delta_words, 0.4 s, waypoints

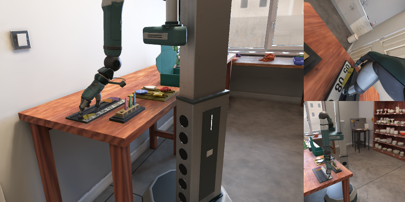R -283 350 917, -27 95 15, -56 -3 -82, 49, tips 15 3 124, 15 91 125, 7 44 74. Base. Camera 384, -1 32 95, 100 3 0

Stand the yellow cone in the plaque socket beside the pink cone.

R down 11 tipaway 0 close 1t500500500i500500500m500500500 B500500500
